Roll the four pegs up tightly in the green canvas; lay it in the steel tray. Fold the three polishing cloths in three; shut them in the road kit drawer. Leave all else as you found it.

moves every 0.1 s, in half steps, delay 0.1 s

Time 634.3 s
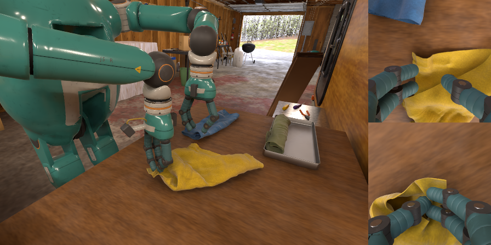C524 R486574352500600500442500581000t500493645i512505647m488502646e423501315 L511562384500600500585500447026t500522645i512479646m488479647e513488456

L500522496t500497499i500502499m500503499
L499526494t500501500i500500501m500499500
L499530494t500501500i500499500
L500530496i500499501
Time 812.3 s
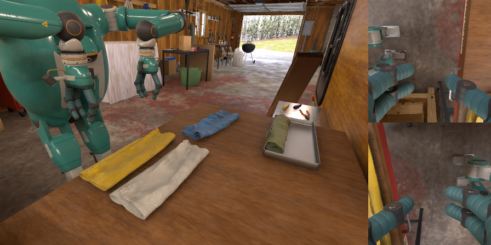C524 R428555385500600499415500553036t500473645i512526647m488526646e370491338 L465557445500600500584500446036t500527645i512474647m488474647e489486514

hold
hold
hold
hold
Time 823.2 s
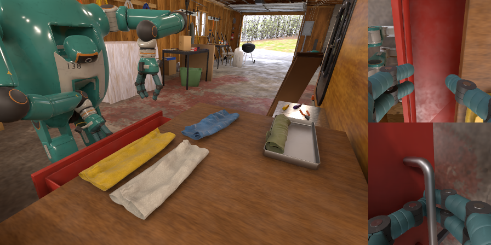C524 R427607426559574467436567537000t500496643i512501644m488501644e384546373 L465557444500600500584500446036t500527645i512474647m488474647e490486513

R473498518i500484491
hold
hold
hold
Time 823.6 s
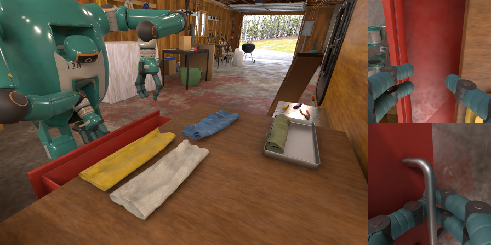C524 R424607427557575467435566537000t500496643i512501644m488501644e383547374 L465557444500600500584500446036t500527645i512474647m488474647e490486513

R488498511504498505500
R490498513503498508500t500518490i500488494m500488493
Rt500506497i500496498m500496498
Rt500499500i500501500m500501500
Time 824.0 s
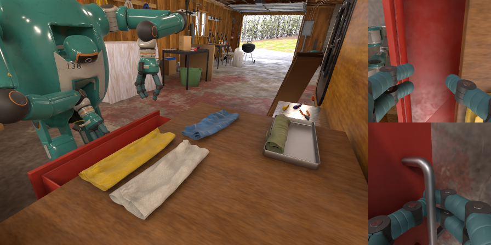C524 R424607427555577468433564538000t500495644i512501644m488501644e383547374 L465557444500600500584500446036t500527645i512474647m488474647e490486513

Rt500498500i500502500m500502500
Rt500499499i500503500m500503500
Rt500499499i500504500m500504500
Rt500489499i500515501m500516501
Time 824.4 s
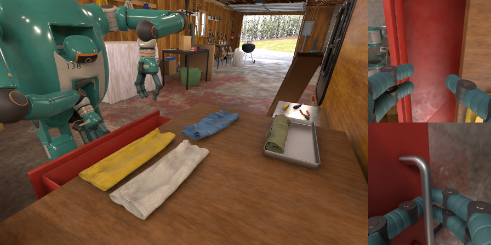C524 R423607428555577469433563538000t500489645i512504645m488504645e383547374 L465557444500600500584500446036t500527645i512474647m488474647e490486513

R495498504t500486499i500517501m500517501
Rt500485499i500513501
Rt500495501
Rt500501501i500502501m500502501
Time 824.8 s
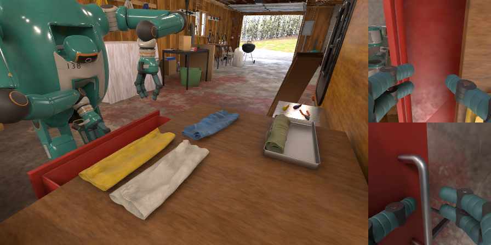C524 R422606429555577469432563538028t500475644i512520646m488520646e383547374 L465557444500600500584500446036t500527645i512474647m488474647e490486513

hold
hold
hold
hold
R496496498506494498500 L500500500
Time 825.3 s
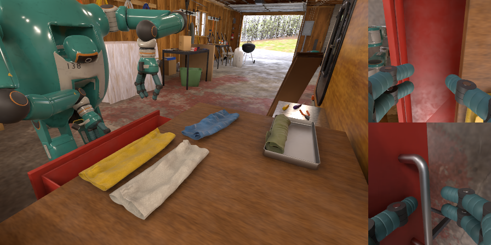C524 R422607429555577469432563538027t500477645i512521647m488521647e383547374 L465557444500600500584500446036t500527645i512474647m488474647e490486513

R491492494515490496500
R486490491518486494500
R483488491518486497500
R483486491514490499500
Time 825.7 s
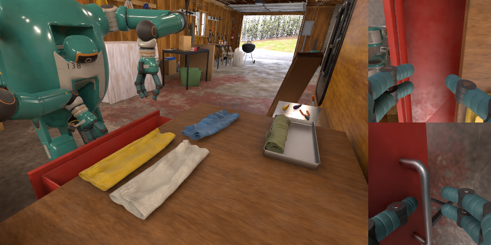C524 R420605428559578481431562538027t500477645i512521647m488521647e380544368 L465557444500600500584500446036t500527645i512474647m488474647e490486513

R482486489514492502500
R480484487512494503500
R479482483509496506500
R479482476507498510500
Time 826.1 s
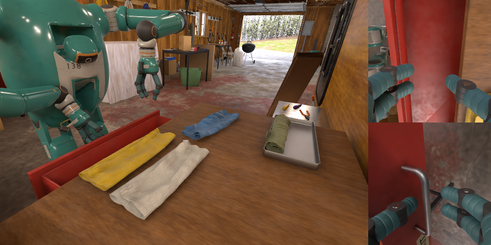C524 R416601426559580492428557540027t500477645i512521647m488521647e376538359 L465557444500600500584500446036t500527645i512474647m488474647e490486513

R480480467505502514500
R478478459502504519500
R474478452501504522500e492442460
R474476457501504522500
